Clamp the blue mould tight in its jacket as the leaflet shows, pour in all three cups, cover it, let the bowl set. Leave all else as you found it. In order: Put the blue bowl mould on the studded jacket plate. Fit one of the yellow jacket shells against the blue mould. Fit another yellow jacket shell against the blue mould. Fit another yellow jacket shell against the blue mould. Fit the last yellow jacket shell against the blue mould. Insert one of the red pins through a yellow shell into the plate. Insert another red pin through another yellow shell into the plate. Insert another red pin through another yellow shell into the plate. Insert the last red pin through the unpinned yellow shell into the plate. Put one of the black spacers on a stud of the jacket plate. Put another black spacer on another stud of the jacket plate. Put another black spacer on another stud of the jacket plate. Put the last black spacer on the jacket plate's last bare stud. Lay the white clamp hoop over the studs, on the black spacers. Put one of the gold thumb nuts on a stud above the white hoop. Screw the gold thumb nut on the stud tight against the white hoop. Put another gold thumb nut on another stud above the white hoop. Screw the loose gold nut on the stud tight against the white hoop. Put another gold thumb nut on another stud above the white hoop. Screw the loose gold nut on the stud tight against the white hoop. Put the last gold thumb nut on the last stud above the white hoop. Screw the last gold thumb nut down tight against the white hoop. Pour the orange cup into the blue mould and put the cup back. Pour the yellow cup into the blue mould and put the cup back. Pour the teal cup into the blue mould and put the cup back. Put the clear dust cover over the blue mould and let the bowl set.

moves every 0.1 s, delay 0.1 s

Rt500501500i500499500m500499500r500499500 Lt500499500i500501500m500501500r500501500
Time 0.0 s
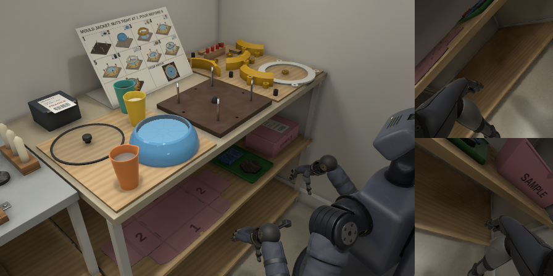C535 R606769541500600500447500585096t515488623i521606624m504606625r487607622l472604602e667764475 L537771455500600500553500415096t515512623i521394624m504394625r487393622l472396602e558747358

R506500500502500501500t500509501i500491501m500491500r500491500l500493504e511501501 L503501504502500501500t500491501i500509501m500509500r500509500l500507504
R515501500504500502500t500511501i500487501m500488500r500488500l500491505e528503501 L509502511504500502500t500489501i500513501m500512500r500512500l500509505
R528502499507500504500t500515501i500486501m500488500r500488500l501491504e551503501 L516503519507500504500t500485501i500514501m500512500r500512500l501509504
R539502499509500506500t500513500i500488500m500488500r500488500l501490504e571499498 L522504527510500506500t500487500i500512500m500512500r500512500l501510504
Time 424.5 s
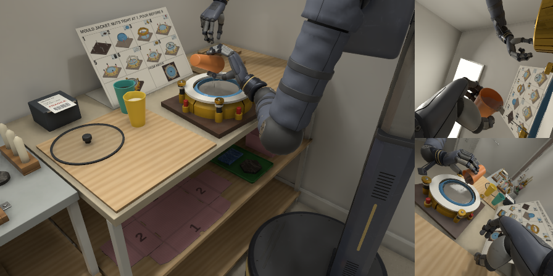C535 R505608584500600500439500421041t514519624i524574625m506575625r490540566l479539560e592555583 L501606512407511536492587452049t515484624i521419625m504421625r487423622l472424609e538604403

hold
L501500501499500501500
hold
hold
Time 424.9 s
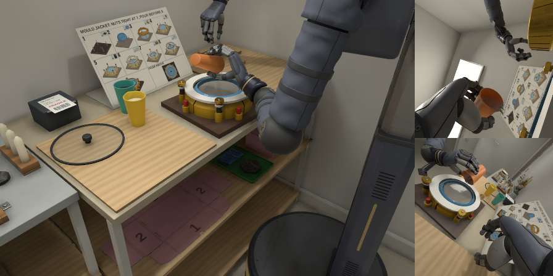C535 R505608584500600500439500421041t514519624i524574625m506575625r490540566l479539560e592555583 L501606512407510536491587451049t515484624i521419625m504421625r487423622l472424609e538604403

L500499500499500501500
hold
hold
hold
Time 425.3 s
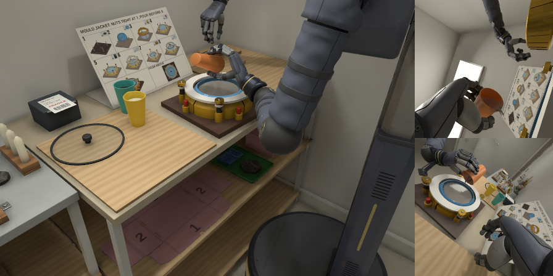C535 R505608584500600500439500421041t514519624i524574625m506575625r490540566l479539560e592555583 L501606512407510536490586450049t515484624i521419625m504421625r487423622l472424609e538604403

hold
hold
hold
hold
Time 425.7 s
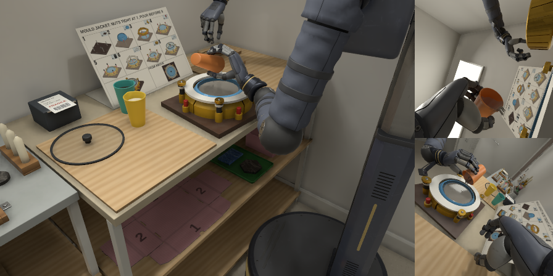C535 R505608584500600500439500421041t514519624i524574625m506575625r490540566l479539560e592555583 L501606512407510536490586450049t515484624i521419625m504421625r487423622l472424609e538604403

hold
hold
hold
hold
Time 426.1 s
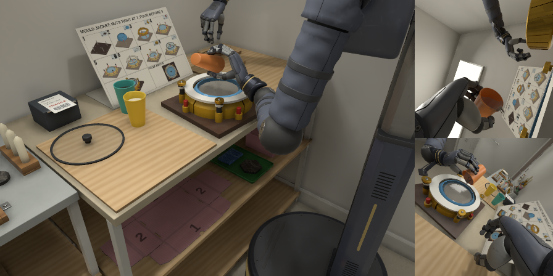C535 R505608584500600500439500421041t514519624i524574625m506575625r490540566l479539560e592555583 L501606512407510536490586450049t515484624i521419625m504421625r487423622l472424609e538604403

hold
hold
hold
hold
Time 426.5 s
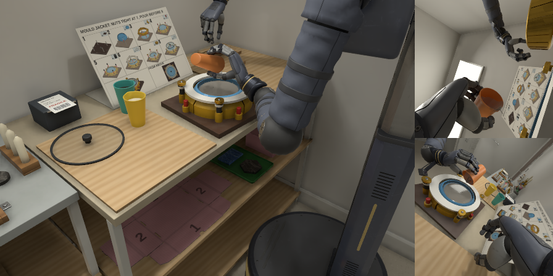C535 R505608584500600500439500421041t514519624i524574625m506575625r490540566l479539560e592555583 L501606512407510536490586450049t515484624i521419625m504421625r487423622l472424609e538604403

hold
hold
hold
hold
